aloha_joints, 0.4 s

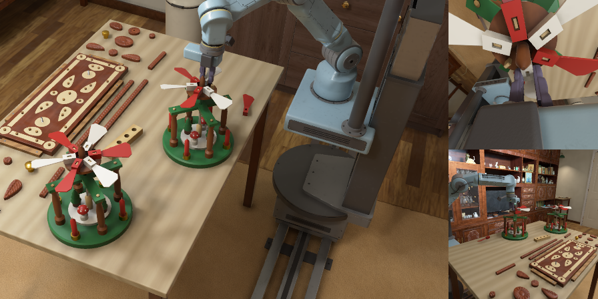R joints -44 38 28 59 -46 99 -52, 377 519 230, 0 8 -100, 100 0 0, 15. Torso joints 373. Base. Camera -42 1715 1163, 20 -69 -69, -93 -35 8
[-0.772, 0.666, 0.495, 1.025, -0.805, 1.736, -0.911, 0.21, 0.373, 0.000, 0.000, 0.000]

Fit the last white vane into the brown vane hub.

[-0.767, 0.672, 0.498, 1.048, -0.794, 1.706, -0.895, 0.00, 0.373, 0.000, 0.000, 0.000]
